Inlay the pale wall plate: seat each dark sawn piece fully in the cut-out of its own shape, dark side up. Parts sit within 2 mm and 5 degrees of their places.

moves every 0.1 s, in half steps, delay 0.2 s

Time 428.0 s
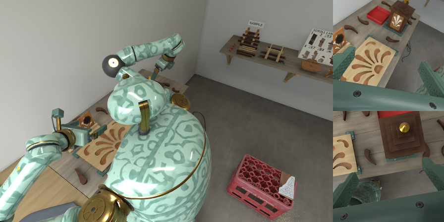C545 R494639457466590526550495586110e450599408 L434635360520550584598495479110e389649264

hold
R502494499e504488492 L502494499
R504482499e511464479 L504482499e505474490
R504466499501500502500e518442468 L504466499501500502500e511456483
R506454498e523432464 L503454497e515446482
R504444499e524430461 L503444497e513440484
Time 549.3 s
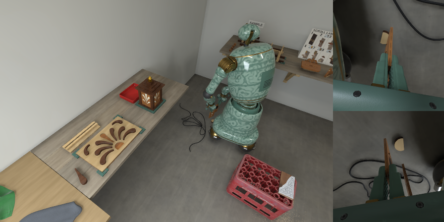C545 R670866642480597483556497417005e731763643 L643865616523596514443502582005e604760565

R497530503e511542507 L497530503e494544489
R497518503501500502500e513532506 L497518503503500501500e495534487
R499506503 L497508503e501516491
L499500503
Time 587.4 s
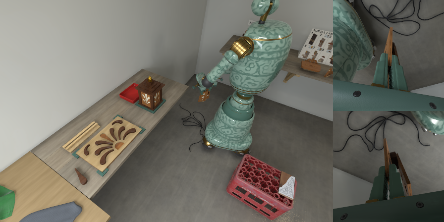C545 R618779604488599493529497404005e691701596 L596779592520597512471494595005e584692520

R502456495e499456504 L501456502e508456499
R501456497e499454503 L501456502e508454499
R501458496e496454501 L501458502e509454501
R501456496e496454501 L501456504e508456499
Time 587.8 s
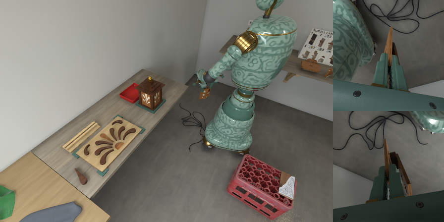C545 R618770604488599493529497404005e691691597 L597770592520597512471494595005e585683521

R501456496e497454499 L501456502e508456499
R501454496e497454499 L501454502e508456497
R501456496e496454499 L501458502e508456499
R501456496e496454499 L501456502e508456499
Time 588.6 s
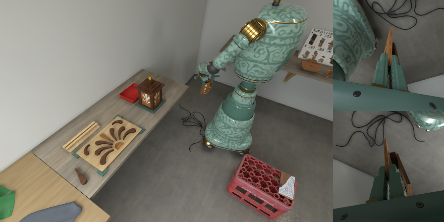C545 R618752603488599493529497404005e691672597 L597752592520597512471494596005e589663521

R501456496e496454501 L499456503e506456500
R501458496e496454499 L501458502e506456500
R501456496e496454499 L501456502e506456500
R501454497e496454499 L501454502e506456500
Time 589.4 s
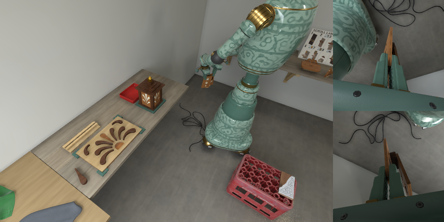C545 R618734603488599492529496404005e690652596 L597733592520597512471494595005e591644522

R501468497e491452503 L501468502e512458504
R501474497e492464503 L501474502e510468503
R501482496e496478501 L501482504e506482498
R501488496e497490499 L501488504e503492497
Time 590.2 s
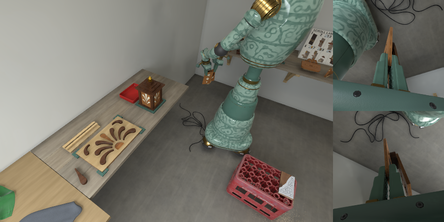C545 R618723603488599492529496404005e689639596 L597723592520597511471495595005e594631524

hold
hold
hold
R501492497 L501492504
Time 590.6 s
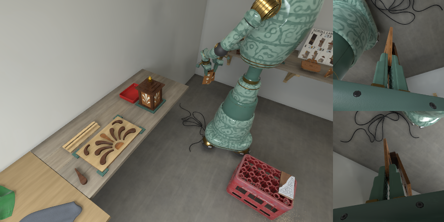C545 R618723603488599492529496404005e689639596 L597723592520597511471495595005e594631524

R501482497e498484501 L501482504e502486495
R501470496e496468499 L499470503e506472498
R499460496e494456500 L499460503e508460499
R501454496e498456501 L501454502e504460494
R501444497e502456499 L501444502e500458489
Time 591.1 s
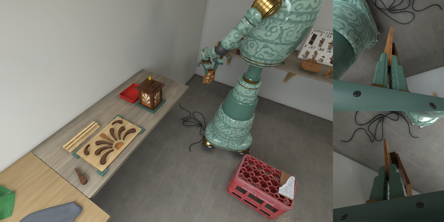C545 R618720603488599492529496404005e689636596 L597719592520597512471495595005e595629523

R501442496e502456499 L499442503e500458489
R501450496e498454501 L499450503e502458493
R501456496e496454501 L501456502e503458497
R501458497e496454501 L501456502e503458497
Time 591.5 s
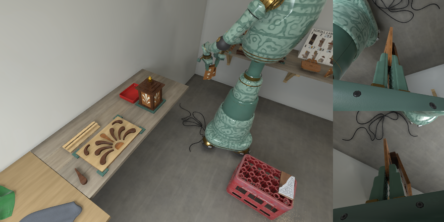C545 R618709603488599492529496404005e690627596 L597708592520597512471495595005e595619522

R501456497e496454501 L501456502e503458497
R501454496e498454501 L501454502e503458497
R501454496497500499500e498454501 L501454502e503458497
R501454496e498456501 L501454502e503458497
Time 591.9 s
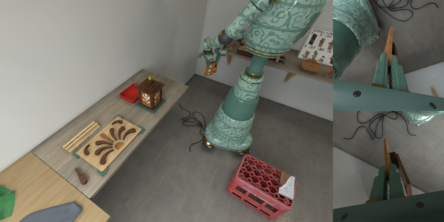C545 R618700603488599492529496404005e690617596 L597699592520597512471495595005e596610523

R501454497e498456501 L499454503e503458497
R501454497e498456501 L499454503e501458497
R501456497e498456501 L501456502e501458497
R501458496e496456501 L501458502e504458499
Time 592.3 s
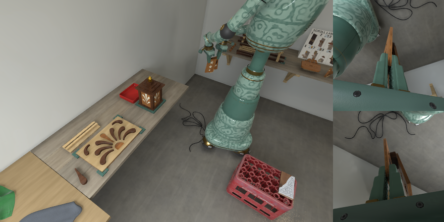C545 R618690603488599492529496404005e690607596 L597690592520597512471495595005e597601522

R501458496e496456501 L499458503e504458499
R499454496e498456501 L499454503e503458497
R501456497e498456501 L499454503e503460497
R501456497e498456501 L501456502e503460497
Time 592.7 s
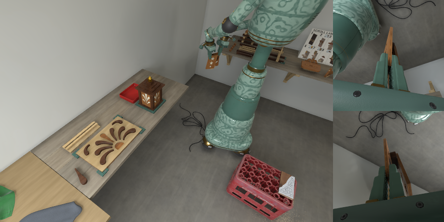C545 R618681603488599492529496404005e689598596 L597681592520597512471495595005e597592523

R501460497e496456501 L501460502e504458501
R501468496e491454503 L501468502e507458506
R501480496e492466503 L501478502e508470504
R501490496
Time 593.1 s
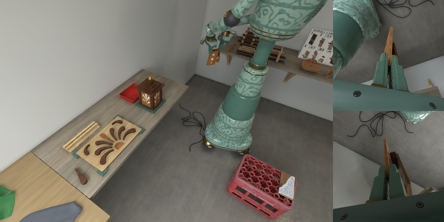C545 R618672603488599492529496404005e689589596 L597672592520597512471495595005e598583523

R501496497
hold
hold
hold
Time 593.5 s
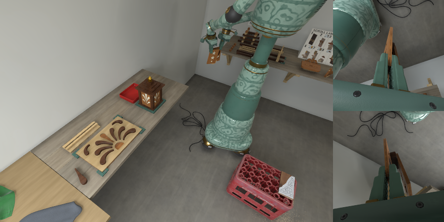C545 R618670603488599492529496404005e689585596 L597669592520597512471495595005e599579524

R501496497496498499500 L501496504
R501492497 L501492504
R501488497496496499500 L501486504503498501500
R502482499497494499500 L503482503503496501500
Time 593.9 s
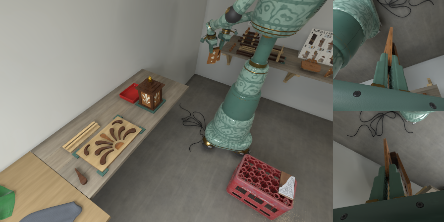C545 R618669603488599492529496404005e689585596 L597669592520597512470495595005e599579524

R504476501497494499500 L505476502504494501500
R505470502496494501500 L505472502504492501500
R505468502496492501500 L508468504502492499500
R505466502496492499500 L508466504502492499500
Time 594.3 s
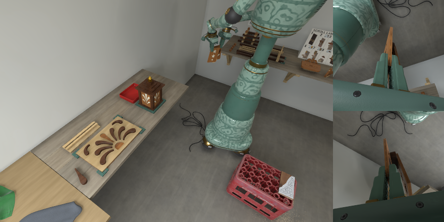C545 R619665604489599492532496405005e690585596 L598665592520597512468494595005e598579521

R506466504496492499500 L508464504504492501500
R506466504496492499500 L508464504504492501500
R505466502498492501500 L508464504502492499500
R505466502498492501500 L508466504502492499500
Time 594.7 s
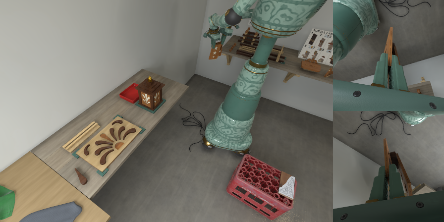C545 R620658605489599491536495407005e693586596 L600658592519597514463494593005e597580517

R506466504496492499500 L508466504502492499500
R504466505496492499500 L508466504503492501500
R504468505497490499500 L508464504503492501500
R506468504497490499500 L507466502504492499500
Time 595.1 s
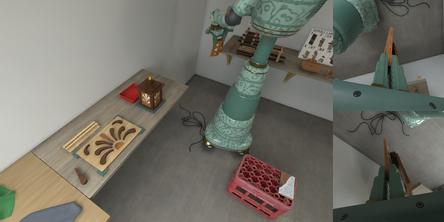C545 R621651607490599490541495409005e695586596 L601651592519597514459495591005e596580514

R506468504498492501500 L507466502504492499500
R505468502498494501500 L507468502503492501500
R503474503497494499500 L508472504
R503480501 L505478502502496499500
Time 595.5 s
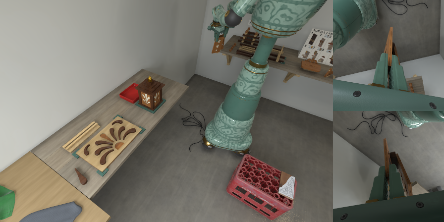C545 R621645608490599490546496411005e696587596 L603644593518597516454494589005e595580512

R501486502496496501500 L503486503502496499500
R502492499 L501490502
hold
R501498497
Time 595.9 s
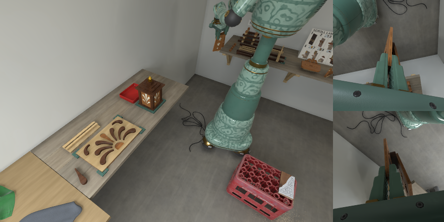C545 R622641609490599489548495413005e696587596 L604641593518597516452495587005e595580511

L501498502503498501500
hold
hold
hold
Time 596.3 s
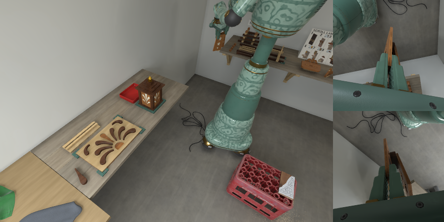C545 R622641609490599489549496413005e697587596 L604640593518597516452495587005e595580511

L499498503
R501500496
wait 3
B501503500
B505513502
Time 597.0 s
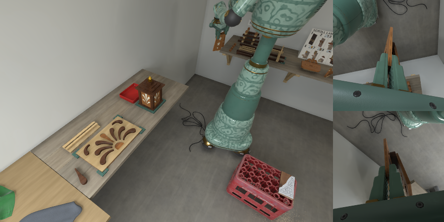C545 R622641609490599490549496413005e697587596 L604640593518597516452495587005e595580511

B510526504
R493500494 B515539505
B518549506
B520554508
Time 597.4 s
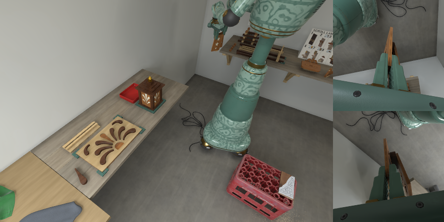C545 R616641606489599489549496413005e691587593 L598640590517597515451495587005e590580509

B521555508
B519550507
B516543506
B512532504
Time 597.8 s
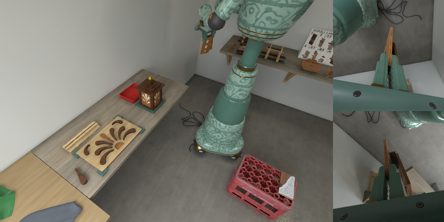C545 R591641593490599489551496414005e670587584 L574640576518597516449495586005e570580497

B507519502
hold
hold
hold
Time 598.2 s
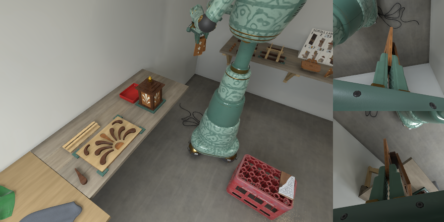C545 R579641586490599489552496415005e655587577 L562640570518597517448495585005e557580488

hold
hold
hold
hold
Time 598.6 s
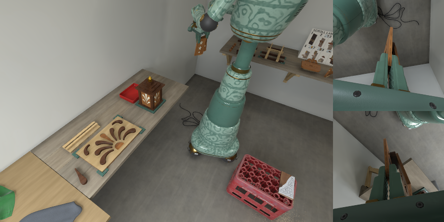C545 R581641587490599489552496415005e656587577 L564640571517597516448495585005e557580489

hold
hold
hold
R499500498500500500500 L497500499500500500500
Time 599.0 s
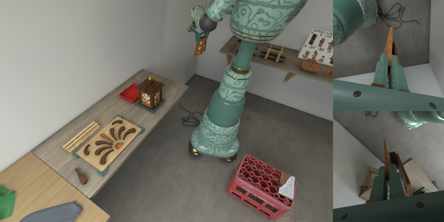C545 R580641587490599489552496415005e655587577 L563640570518597516448495585005e557580488

hold
hold
hold
R500498500
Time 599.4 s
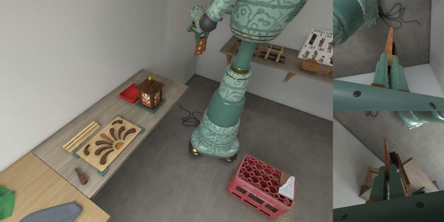C545 R580641587490599489552496414005e656587577 L563640570518597516448496586005e557580489

B500502500
B499505500
B499509500
B498513500
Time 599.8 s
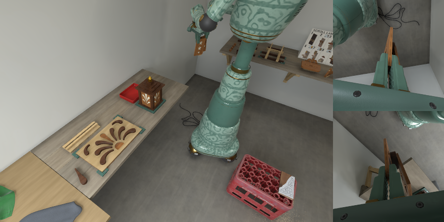C545 R580641587490599489552496414005e655587577 L563640570518597516448495586005e557580489

B498516500
B497520500
B497523500
B496526500
